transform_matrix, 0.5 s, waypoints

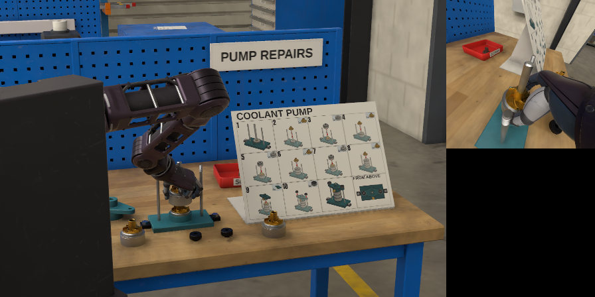R 218 -595 81, 41 -24 -88, -51 -86 0, 52, tips 12 7 105, 20 72 105, 5 72 105, -8 36 47, -18 35 43. Base. Camera -1015 493 712, 67 -68 -30, -71 -70 0
matrix: 0.755 -0.513 0.408 0.218 -0.454 -0.858 -0.239 -0.595 0.473 -0.005 -0.881 0.081; gripper: 0.052; thumb: 0.012 0.007 0.105; index: 0.020 0.072 0.105; middle: 0.005 0.072 0.105; ring: -0.008 0.036 0.047; little: -0.018 0.035 0.043
base: 0.000 0.000 0.000

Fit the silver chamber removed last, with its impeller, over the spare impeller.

matrix: 0.755 -0.514 0.407 0.218 -0.455 -0.858 -0.239 -0.595 0.472 -0.005 -0.881 0.065; gripper: 0.038; thumb: 0.015 0.032 0.101; index: 0.019 0.059 0.104; middle: 0.005 0.059 0.103
